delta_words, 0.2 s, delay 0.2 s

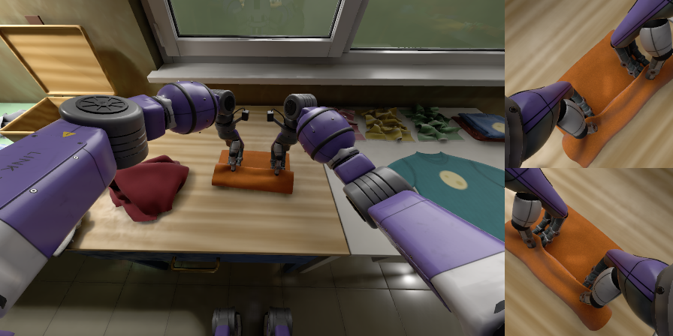R 81 472 348, -11 67 -73, -14 72 68, 5, tips 16 30 125, 21 51 125, 4 50 126, -12 47 121. L -63 475 365, -7 67 -74, -30 -72 -62, 5, tips 17 -34 124, 21 -54 125, 4 -53 125, -12 -50 121. Base. Head 0 53. Camera 1294, 0 79 61, 100 0 0

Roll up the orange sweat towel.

R right 2 up 12 away 6 tipaway 14 cw 3 open 40t499484499i499525500m501527500r499530501 L left 1 up 14 away 6 tipaway 13 ccw 2 tipright 4 open 39t498519500i499481501m500476501r500473501 B500500500
